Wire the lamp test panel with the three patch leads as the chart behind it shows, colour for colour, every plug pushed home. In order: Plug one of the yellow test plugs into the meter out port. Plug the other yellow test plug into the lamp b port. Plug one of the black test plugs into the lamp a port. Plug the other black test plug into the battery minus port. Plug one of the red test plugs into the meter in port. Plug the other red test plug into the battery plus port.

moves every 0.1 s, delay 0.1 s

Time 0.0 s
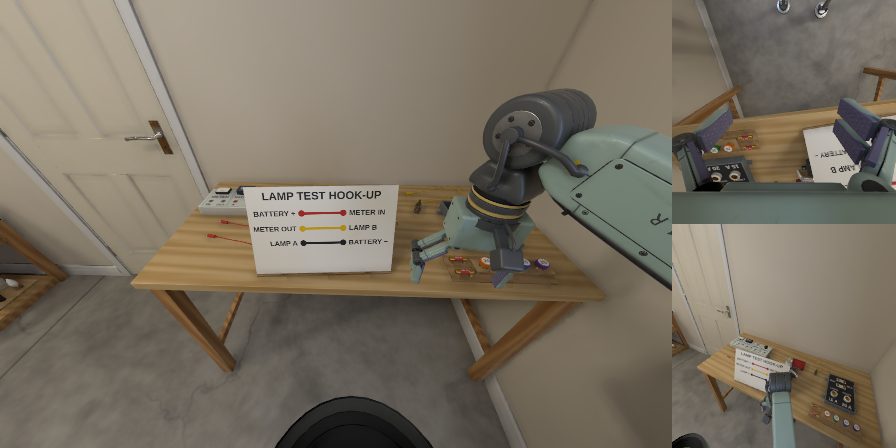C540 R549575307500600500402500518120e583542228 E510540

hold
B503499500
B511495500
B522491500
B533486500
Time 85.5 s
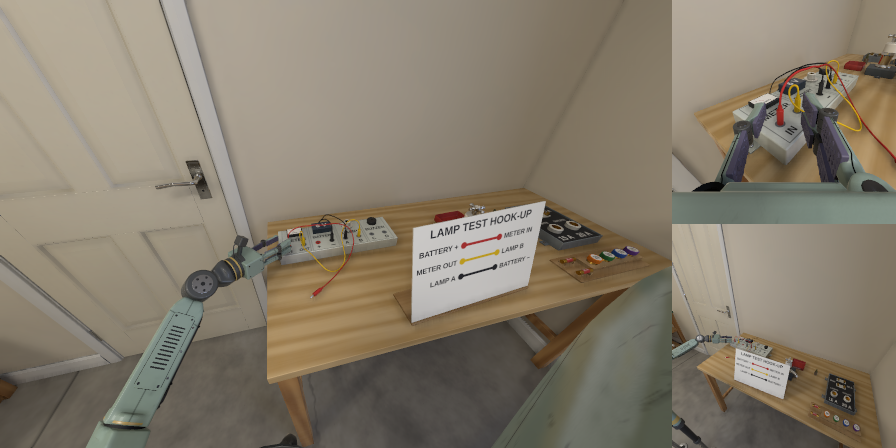C536 R455612381559517579580500440046e410623245 E467536

R519490486482505516500
R521493485481505516500
R523495482481504516500
R525497480481502515500
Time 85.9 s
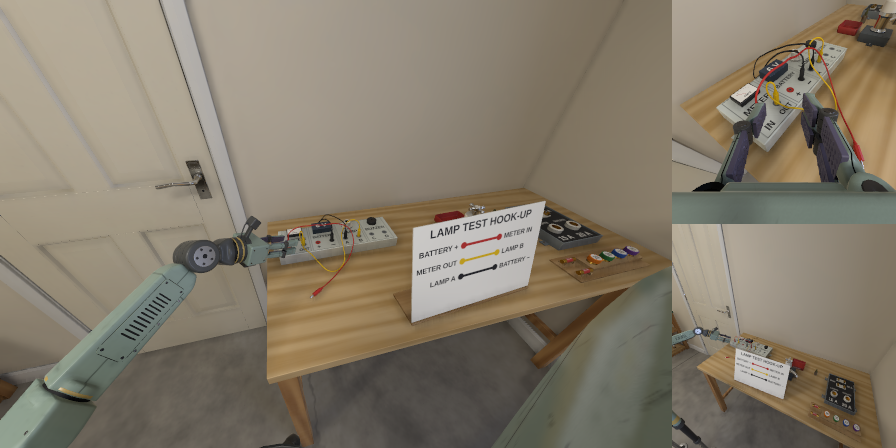C536 R462606375556549567576502435046e400593249 E467536

R525502478481500515500
R525506478480499515500
R523509481480499515500
R521511484480500516500
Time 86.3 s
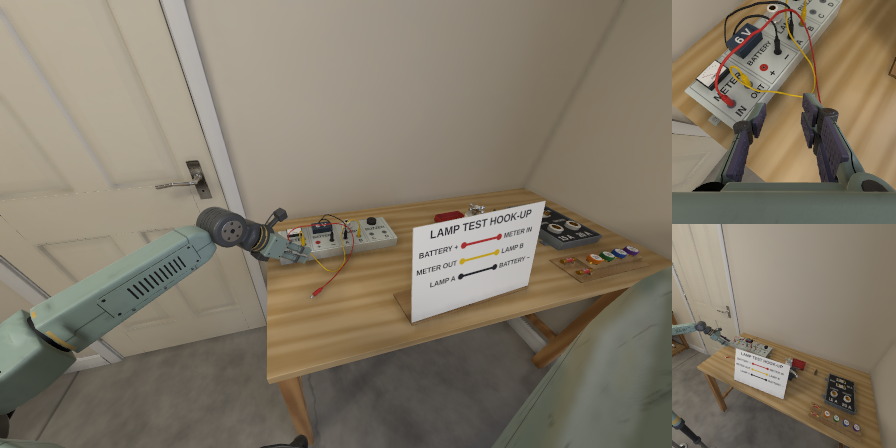C536 R471607367545573551575501434046e401566258 E467536

R519513487481501516500
R519514488481502516500e525474545
R518516489481502517500e526488549
R517518490481502517500e528498552
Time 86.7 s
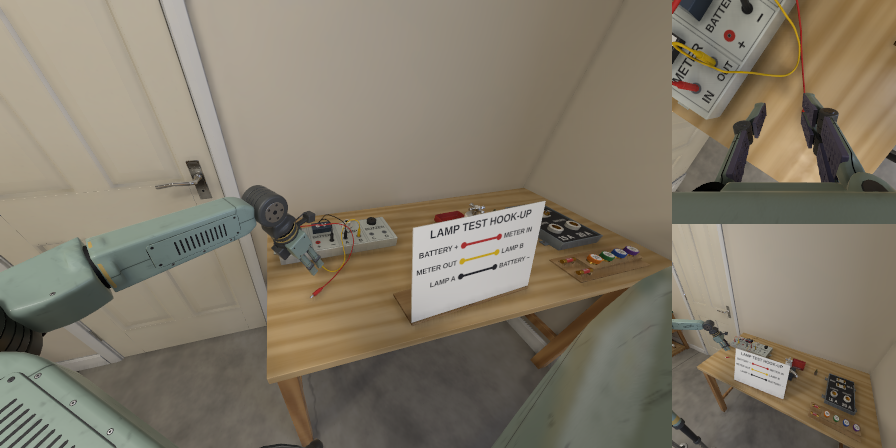C536 R480611361526592529575499434046e410550274 E467536

R516519492483502516500e528505550
R514521493485502515500e528504543
R511523495489502511500
R507521497493501507500
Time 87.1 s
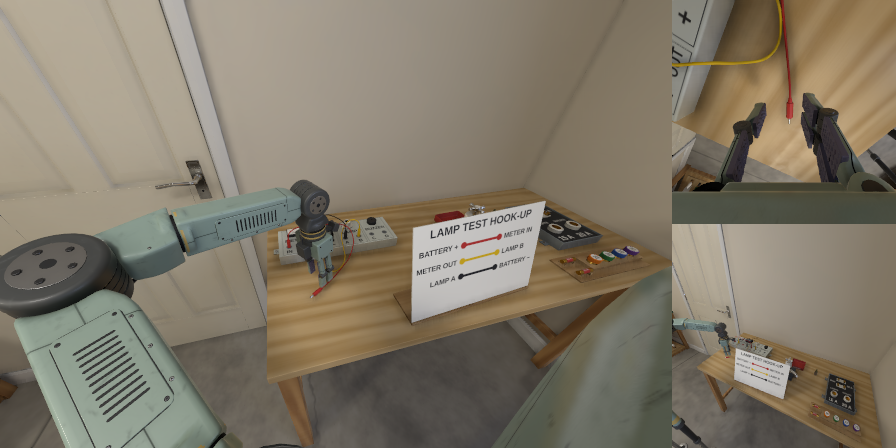C536 R487620356501600500573500431046e421551294 E467536

R503514498
R501505500499500501500
hold
hold
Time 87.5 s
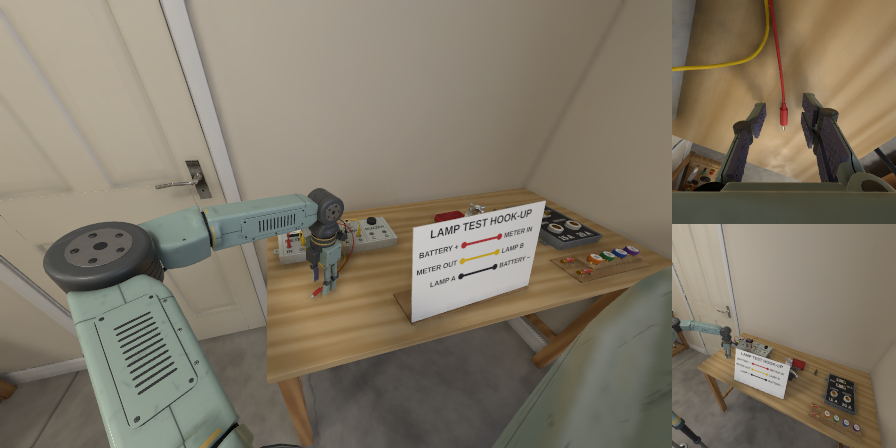C536 R489626355494600494572500431046e426552300 E467536

R497510497500499500460
R495518495500499500460
R496515495500499500460
R499505498500500500461
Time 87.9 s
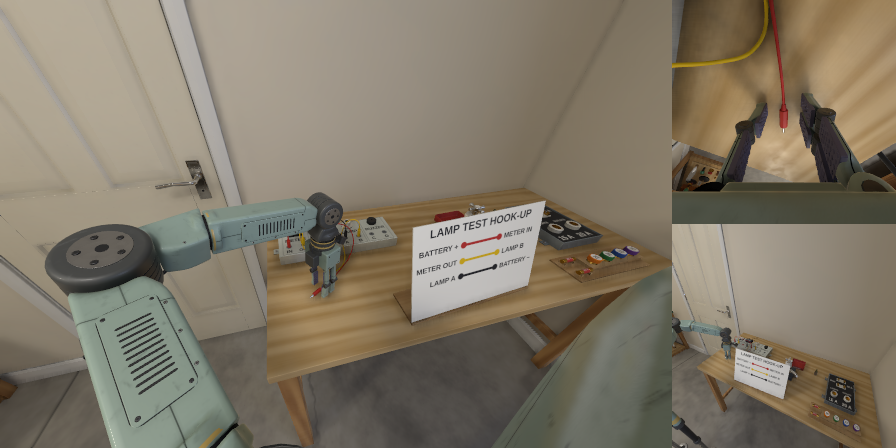C536 R488629354494600494573500431038e425553299 E467536

hold
hold
hold
hold
